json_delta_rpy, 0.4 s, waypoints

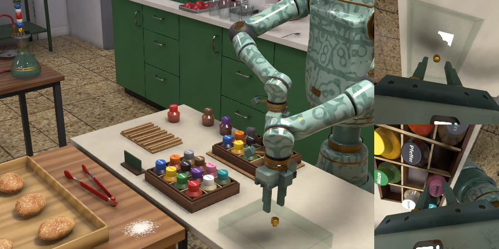R 305 16 68, 0 0 -100, -67 -75 1, 33. L 524 452 111, 0 -1 -100, -94 -34 0, 43. Base. Camera 1131 1586 916, -28 -87 -41, -95 31 0

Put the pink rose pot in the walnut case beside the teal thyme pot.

{"right": {"position": {"x": -0.3, "y": -0.1, "z": 0.4}, "rotation": {"roll": 0.3, "pitch": 0.4, "yaw": 0.0}, "grip": 0.39}, "left": {"position": {"x": -0.4, "y": -0.5, "z": -0.5}, "rotation": {"roll": 0.1, "pitch": 0.3, "yaw": 0.0}}, "base": {"forward": -0.2, "left": 0.0, "turn_left": 0.0}}
